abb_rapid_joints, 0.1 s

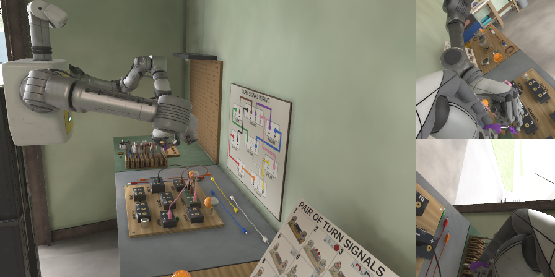R joints 75 39 -92 96 -39 33 44, 505 108 239, 32 61 -72, -88 47 1, 0, tips 17 40 134, 18 62 135, 7 49 68, -11 46 60. L joints 48 59 -23 132 98 -82 -11, 497 161 385, 4 0 -100, -8 100 0, 0, tips 17 -40 134, 18 -63 135, 7 -48 67, -11 -46 60. Torso joints 885. Base. Camera 280 -1317 680, 28 92 -27, 96 -28 3
T_ROB_R: MoveAbsJ [75.2,38.9,-92.4,95.7,-39.5,33.1,44.1], vmax, fine, tool0;
T_ROB_R: g_MoveTo 0.0;
T_ROB_R: Set_thumb [16.8,40.0,134.0];
T_ROB_R: Set_index [17.5,62.4,135.1];
T_ROB_R: Set_middle [7.1,48.9,67.6];
T_ROB_R: Set_ring [-10.8,46.2,60.1];
T_ROB_L: MoveAbsJ [47.8,59.1,-23.0,132.5,98.5,-82.0,-10.7], vmax, fine, tool0;
T_ROB_L: g_MoveTo 0.0;
T_ROB_L: Set_thumb [16.9,-40.3,133.7];
T_ROB_L: Set_index [18.0,-62.6,135.3];
T_ROB_L: Set_middle [6.8,-48.5,67.2];
T_ROB_L: Set_ring [-10.8,-46.4,59.9];
Set_torso [884.9];
Set_base [0.0,0.0,0.0];

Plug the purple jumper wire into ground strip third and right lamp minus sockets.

T_ROB_R: MoveAbsJ [74.5,45.8,-93.9,101.1,-41.0,25.7,49.2], vmax, fine, tool0;
T_ROB_R: Set_thumb [18.8,58.8,127.0];
T_ROB_R: Set_index [20.4,44.4,128.1];
T_ROB_R: Set_middle [7.1,48.4,67.9];
T_ROB_R: Set_ring [-10.8,45.7,60.3];
T_ROB_L: MoveAbsJ [46.4,53.7,-29.8,133.4,83.4,-78.6,-12.9], vmax, fine, tool0;
T_ROB_L: g_MoveTo 0.3;
T_ROB_L: Set_thumb [16.8,-58.9,126.8];
T_ROB_L: Set_index [20.4,-45.4,128.8];
T_ROB_L: Set_middle [6.7,-48.5,68.0];
T_ROB_L: Set_ring [-10.7,-45.6,60.6];
Set_base [0.1,0.0,0.0];
